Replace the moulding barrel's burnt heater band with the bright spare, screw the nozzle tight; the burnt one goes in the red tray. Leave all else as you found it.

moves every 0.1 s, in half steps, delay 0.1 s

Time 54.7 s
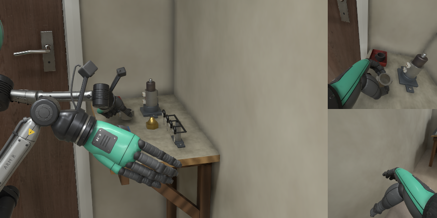C522 R493611467560558556565506424096t515488623i521606624m504606625r487607622l472604602e392641434 L464664653558570543560500420035t515478624i524427625m506428625r490460560l479460555e368633618

L522412518r500499498l500499498e528484519
L531414526e541482518
L536412529e545478517
L534420529r500499499l500499499e546478515
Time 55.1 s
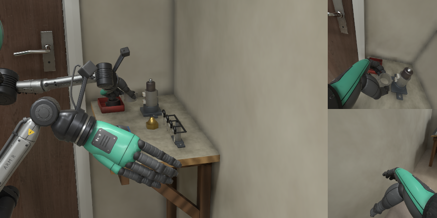C522 R493611467560557556565506424096t515488623i521606624m504606625r487607622l472604602e392641434 L468647657558569543560500420035t515478624i524428625m506428625r490459558l479460552e373629622

L525434523e538482513
L519454515e527486509
L508476508t503476493r499499499
L503490503
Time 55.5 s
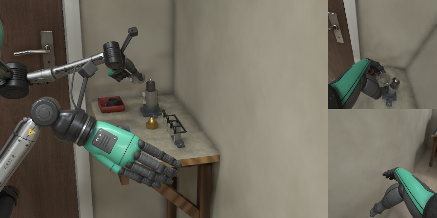C522 R493611467560558556565506424096t515488623i521606624m504606625r487607622l472604602e392641434 L474634661557570543560500420035t515478624i524428625m506428625r490458557l478459551e381625624

hold
hold
L514500510
L530500522
